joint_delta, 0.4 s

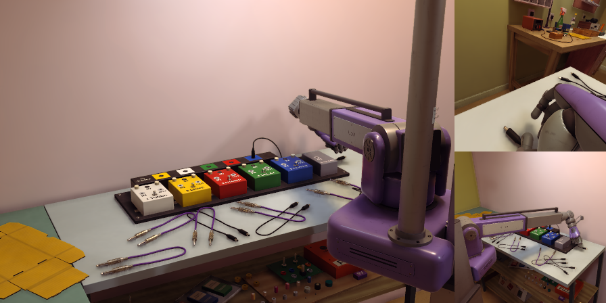R joints 38 82 282 -43 -93 147, 548 -584 47, 7 -46 -89, -99 -12 -2, 9, tips 18 28 104, 18 68 105, 7 36 86, -9 31 79, -18 32 70. Torso joints 649. Base. Camera -479 1258 797, 61 -72 -34, -77 -64 -2

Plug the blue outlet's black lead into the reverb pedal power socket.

R497491512508484522500t500500500i500500500m500500500r500500499l500500500 B500500500
